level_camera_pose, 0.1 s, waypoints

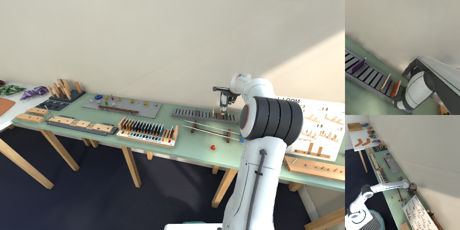R 337 548 758, 1 100 1, 20 -2 98, 51, tips 21 16 177, 21 116 178, 9 62 105, -14 57 94, -31 56 84. Camera 643, 0 62 78, 100 0 0
R584637440501600501520498598051t500500500i500500500m500500500r500500500l500500500

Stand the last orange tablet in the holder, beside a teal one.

R584638440500600501520499598047t500505500i500495500m500500499l500501499
